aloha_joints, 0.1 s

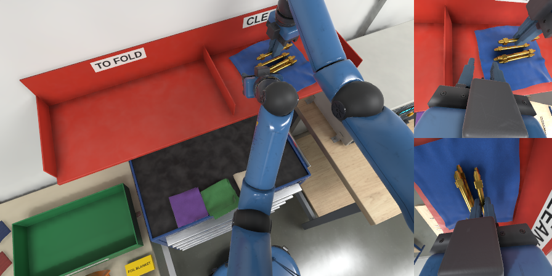R joints 3 81 30 1 -108 -98, 770 -246 388, 7 1 -100, 99 10 7, 10. L joints -34 47 93 -15 -89 12, 687 -121 406, 76 -20 -62, -25 -97 0, 38. Torso joints 844. Base. Camera 282 177 991, 42 -15 -90, -38 -93 -2
[-0.594, 0.816, 1.620, -0.270, -1.556, 0.215, 0.40, 0.049, 1.422, 0.522, 0.017, -1.877, -1.710, 0.11, 0.844, 0.000, 0.000, 0.000]

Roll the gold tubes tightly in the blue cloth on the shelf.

[-0.598, 0.813, 1.631, -0.273, -1.562, 0.214, 0.40, 0.049, 1.401, 0.574, 0.017, -1.906, -1.710, 0.00, 0.844, 0.002, 0.000, 0.000]
